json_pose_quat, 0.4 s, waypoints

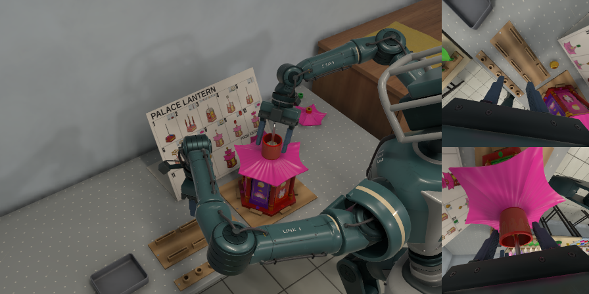R 437 75 215, -18 46 -87, -93 -36 1, 69. L 441 362 173, 0 0 -100, 46 -89 0, 47. Base. Camera -202 918 1175, 52 -52 -68, -69 -72 2
{"right": {"position": [0.437, 0.075, 0.215], "rotation": [0.144, -0.795, 0.549, 0.215], "gripper": 0.069}, "left": {"position": [0.441, 0.362, 0.173], "rotation": [0.002, -0.972, -0.237, 0.002], "gripper": 0.047}, "base": [0.000, 0.000, 0.000]}

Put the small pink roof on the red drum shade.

{"right": {"position": [0.443, 0.059, 0.243], "rotation": [0.146, -0.798, 0.545, 0.211]}, "left": {"position": [0.441, 0.361, 0.173], "rotation": [0.003, -0.972, -0.235, -0.002]}, "base": [-0.001, 0.000, -0.001]}
